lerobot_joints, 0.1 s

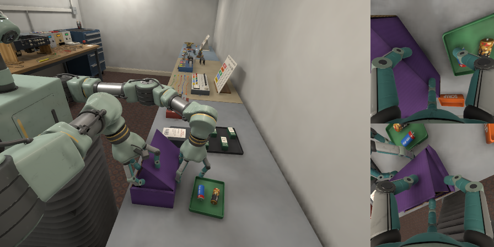R joints 112 28 -98 127 -126 96 48, 448 -70 142, 39 8 -92, -84 -37 -39, 64, tips 0 -40 146, 31 18 146, -38 22 146. L joints 96 1 -96 48 -115 117 7, 587 8 72, -14 1 -99, 99 -4 -14, 92, tips 0 54 147, 47 -27 146, -47 -27 146. Torso joints 249. Base. Camera 564 -460 576, 0 85 -53, 100 5 7
{"right_j1.pos": 111.9, "right_j2.pos": 28.5, "right_j3.pos": -97.6, "right_j4.pos": 127.4, "right_j5.pos": -125.5, "right_j6.pos": 95.7, "right_j7.pos": 48.4, "right_grip.pos": 45, "right_thumb_x.pos": 0.0, "right_thumb_y.pos": -40.2, "right_thumb_z.pos": 146.1, "right_index_x.pos": 30.9, "right_index_y.pos": 17.7, "right_index_z.pos": 145.6, "right_middle_x.pos": -37.6, "right_middle_y.pos": 21.9, "right_middle_z.pos": 146.0, "left_j1.pos": 95.7, "left_j2.pos": 0.7, "left_j3.pos": -95.8, "left_j4.pos": 48.4, "left_j5.pos": -115.4, "left_j6.pos": 116.6, "left_j7.pos": 6.5, "left_grip.pos": 65, "left_thumb_x.pos": 0.0, "left_thumb_y.pos": 54.5, "left_thumb_z.pos": 146.6, "left_index_x.pos": 47.0, "left_index_y.pos": -26.6, "left_index_z.pos": 146.5, "left_middle_x.pos": -46.8, "left_middle_y.pos": -27.3, "left_middle_z.pos": 146.5, "t1.pos": 249.1, "forward.pos": 0.0, "left.pos": 0.0, "turn_left.pos": 0.0}

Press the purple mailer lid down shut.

{"right_j1.pos": 111.4, "right_j2.pos": 27.1, "right_j3.pos": -99.6, "right_j4.pos": 130.2, "right_j5.pos": -130.1, "right_j6.pos": 96.8, "right_j7.pos": 52.6, "right_grip.pos": 30, "right_thumb_x.pos": 0.0, "right_thumb_y.pos": -32.9, "right_thumb_z.pos": 145.1, "right_index_x.pos": 26.0, "right_index_y.pos": 14.8, "right_index_z.pos": 144.7, "right_middle_x.pos": -30.5, "right_middle_y.pos": 17.9, "right_middle_z.pos": 144.9, "left_j1.pos": 95.7, "left_j2.pos": 0.7, "left_j3.pos": -95.9, "left_j4.pos": 48.5, "left_j5.pos": -115.4, "left_j6.pos": 116.6, "left_j7.pos": 6.4, "left_grip.pos": 66, "left_thumb_x.pos": 0.0, "left_thumb_y.pos": 54.4, "left_thumb_z.pos": 146.6, "left_index_x.pos": 47.1, "left_index_y.pos": -26.8, "left_index_z.pos": 146.4, "left_middle_x.pos": -47.6, "left_middle_y.pos": -29.2, "left_middle_z.pos": 147.0, "t1.pos": 249.0, "forward.pos": 0.0, "left.pos": 0.2, "turn_left.pos": 0.0}
